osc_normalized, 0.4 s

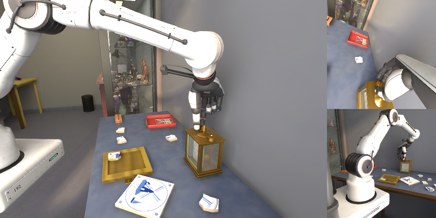R 734 158 157, 0 0 -100, 31 95 0, 26, tips 21 43 177, 34 90 178, 9 90 178, -14 57 94, -31 56 84. Base. Camera 627 -439 398, -4 95 -30, 100 4 -1

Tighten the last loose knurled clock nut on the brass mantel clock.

[0.000, 0.000, 0.000, -0.002, 0.000, -0.012, 0.79, -0.001, 0.039, 0.000, -0.006, -0.038, 0.000, 0.000, -0.032, 0.000, 0.000, 0.000, 0.000, 0.000, 0.000, 0.000, 0.000, 0.000, 0.000]
